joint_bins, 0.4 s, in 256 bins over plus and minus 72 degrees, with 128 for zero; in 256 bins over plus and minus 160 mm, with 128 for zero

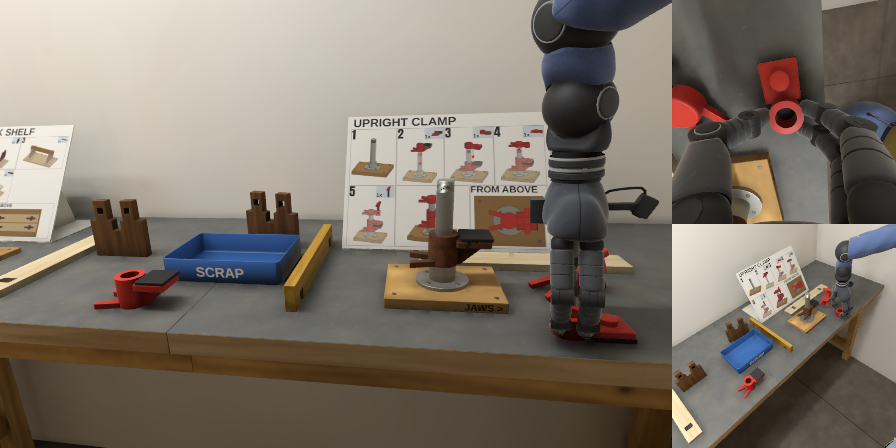R joints 102 38 -124 91 -67 6 -44, 827 -337 29, 0 -7 -100, -100 -9 0, 34, tips 0 -28 175, 15 29 178, -15 27 177. Torso joints 748. Base. Camera 241 -303 311, 85 45 -29, 46 -89 -3

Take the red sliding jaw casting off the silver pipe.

128 129 128 129 128 128 128 60 128 103 138 128 149 135 128 148 134 128 128 128 128
